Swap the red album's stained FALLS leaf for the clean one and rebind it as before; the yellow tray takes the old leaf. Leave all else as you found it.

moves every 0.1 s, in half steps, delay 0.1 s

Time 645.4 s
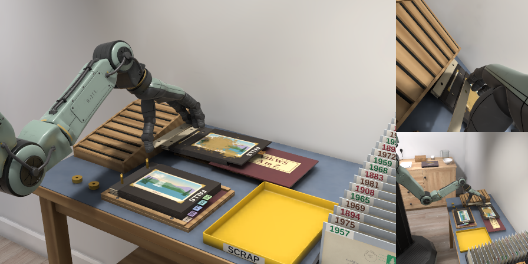C524 R483651568525596485558497581115t520475640i528640640m505635643r484633642e418624480

R445502415
R447502419499500503500
R450504426499500503500
R461508441
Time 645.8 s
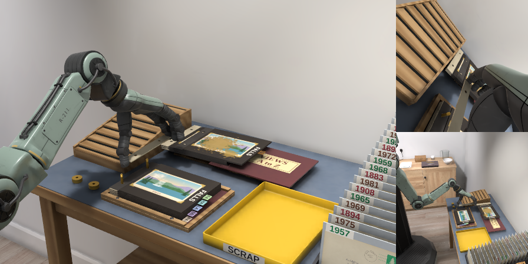C524 R471651550524596486559497581115t519475640i528640640m505635643r484633642e410633464

R473514459499502503500
R485522476
R493526490
R497520497
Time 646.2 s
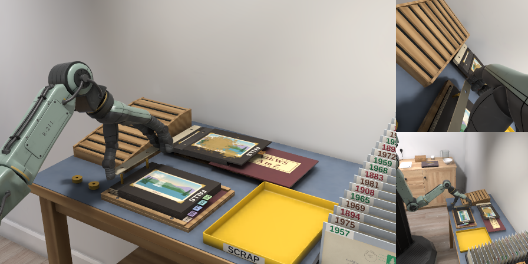C524 R466655542523596486559498580115t519475640i528640640m505635643r484633642e404636454

hold
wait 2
R500502500
R500504500
R498506501500498500500t500502500i500490504
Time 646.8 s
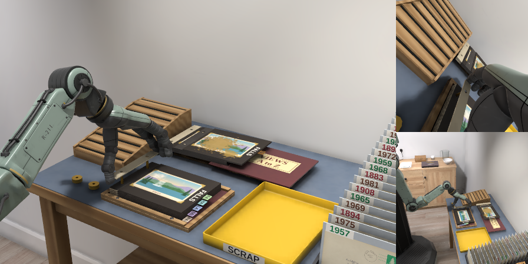C524 R465657542522596485559498580115t519475640i528640640m505635643r484633642e404636453

R498506501
R499506498
R500506496
R501504497
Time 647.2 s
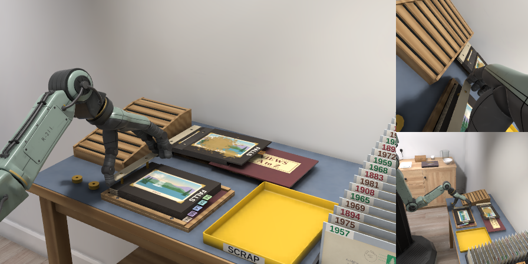C524 R465658542523596486559498581115t520476640i528640640m505635643r484633642e403636453

R503504501
R501504502
R501504502
R498504501
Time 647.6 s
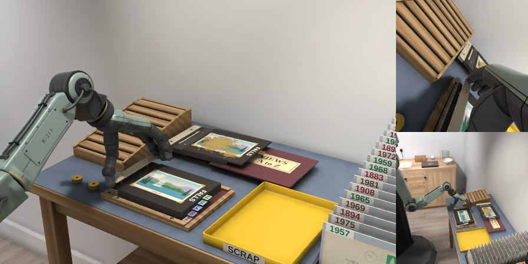C524 R466659542522596486559498581115t520476640i528640640m505635643r484633642e403636452

R497504499
R497504499
R499504498
R502504499
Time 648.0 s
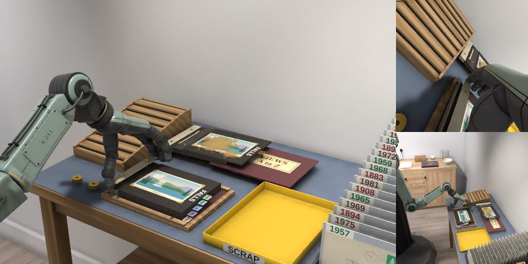C524 R465660542523596486559498581115t520476640i528640640m505635643r484633642e403636452

R502504499
R502506499
R500508500
R499506503
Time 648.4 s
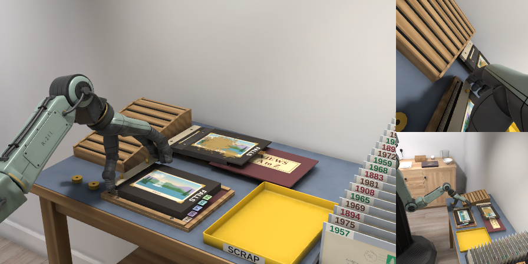C524 R466661542523596486559498581115t520476640i528640640m505635643r484633642e403636451

hold
R500502500
hold
hold
hold
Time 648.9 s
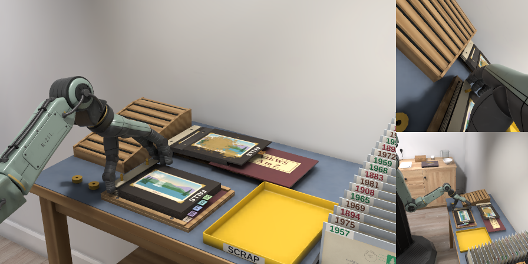C524 R465662542523596486559498581115t520476640i528640640m505635643r484633642e403636451

Rt498501500i499495502
Rt501500500i500500501
Rt500499500i500501500m500501500r500501500
Rt498499499i500500499m500501499r500501499
R500500500t499498499m500502499r500502499
Rt501498498i500500498m500502498r500502498
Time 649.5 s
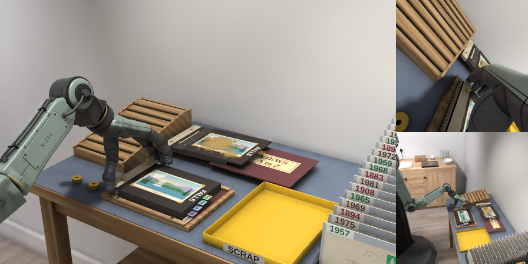C524 R465662542523596486559498581115t519475640i528642639m505636642r484634642e403636451

Rt498495497i500504496m500506495r500506496
Rt500491495i500507494m500509494r500508493
Rt500493497i499504497r500511492
Rr500508494
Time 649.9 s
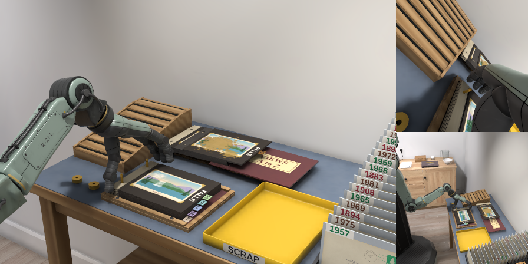C524 R465662542523596486559498581115t518468637i528646635m505642637r484639637e403636451

R500490500
R503472501m501501500
R507460506
R516462511501500502500
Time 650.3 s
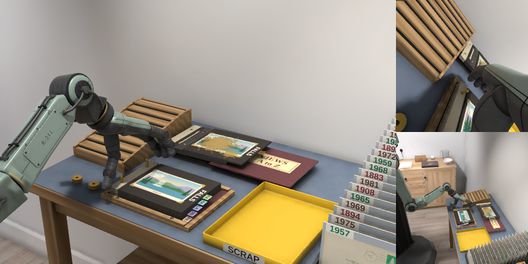C524 R466659542523596486559498581115t519465635i527647634m505646635r484647631e403636452

R532474523502500505500
R551486536505498511500
R568494549507496512500
R580498557510496513500
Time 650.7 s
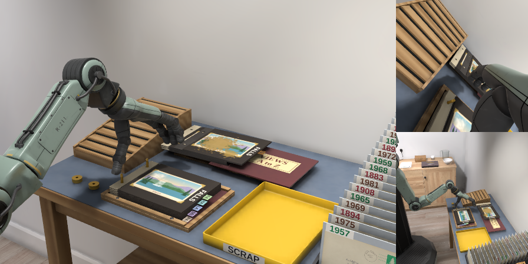C524 R472653547518598488558499581115t519465635i527647634m506646636r484647631e409634460

R586498560512496512500
R587498562512496512500
R585500563513496514500
R583500559514498516500
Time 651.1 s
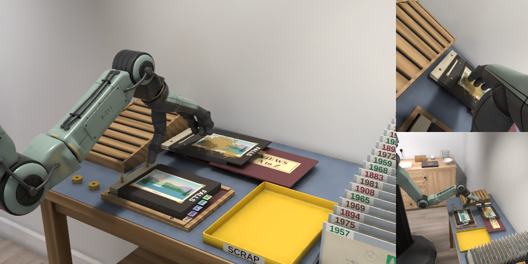C524 R490653561508600495556500583115t519465635i527647634m506646636r484647631e423627472

R580504557512498512500
R574510555
R566514550
R551514541
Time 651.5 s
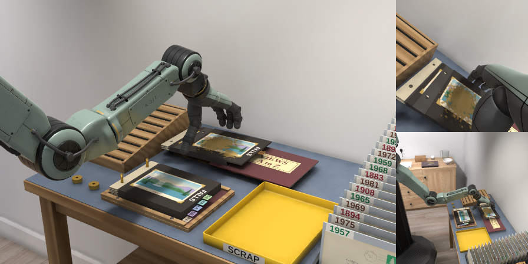C524 R507655574499600501554500584115t519465635i527647634m506646636r484647631e439615483

R535512530
R518508516
hold
hold
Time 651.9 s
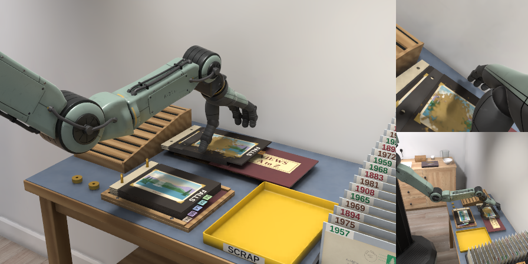C524 R516657581499600502554499584115t519465635i527647634m506646636r484647631e445606489

hold
R500500500
hold
R500506500t500501500i500498501r500499501
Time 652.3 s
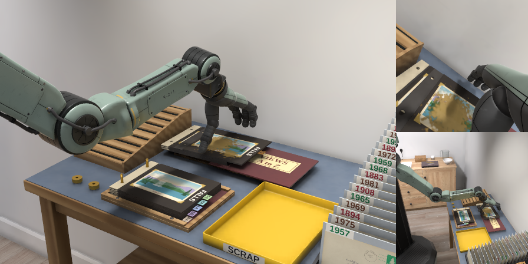C524 R516657581500600502554498584115t519465635i527647634m506646636r484647631e445607489

R500516500
R500522500i500499501
R500522500t500499500
R499518498
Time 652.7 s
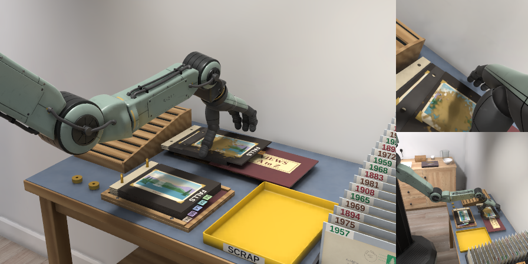C524 R516660581500600502554498584115t519466635i527646635m506646636r484646632e445607489

Rt500499500
Rt500501500
R500500500t500501500
hold
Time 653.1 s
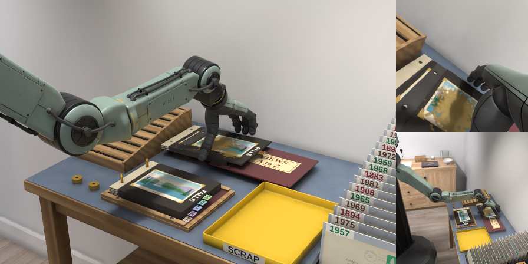C524 R516662580500600502554498584115t519466635i527646635m506646636r484646632e445607488

Rt500503502i500496503m500497503r500496503
Rt500507504i500493506m500493506r500492506
Rt500509505i500490507m500490507r500490507
Rt500509505i500494504m500494504r500495504
